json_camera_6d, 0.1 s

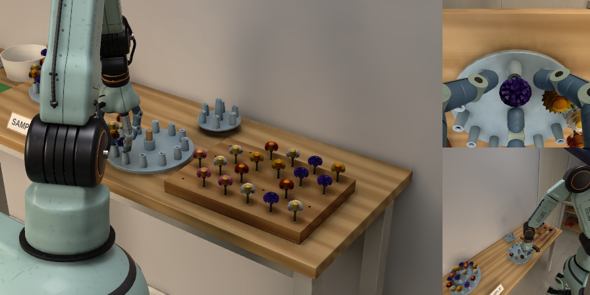R -222 -18 1671, 3 84 55, -40 -49 77, 40, tips 0 -28 147, 24 14 147, -25 14 147. Base. Camera 1713, -1 -88 -48
{"arm": {"position": [-0.222, -0.018, 1.671], "rotation": [-0.914, 0.243, -0.324, -0.404, -0.490, 0.772], "gripper": 0.040, "thumb": [0.000, -0.028, 0.147], "index": [0.024, 0.014, 0.147], "middle": [-0.025, 0.014, 0.147]}, "base": [0.000, 0.000, 0.000]}

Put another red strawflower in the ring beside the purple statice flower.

{"arm": {"position": [-0.222, -0.023, 1.669], "rotation": [-0.914, 0.244, -0.324, -0.404, -0.490, 0.772], "gripper": 0.040, "thumb": [0.000, -0.028, 0.147], "index": [0.025, 0.015, 0.147], "middle": [-0.024, 0.014, 0.147]}, "base": [0.000, 0.000, 0.000]}
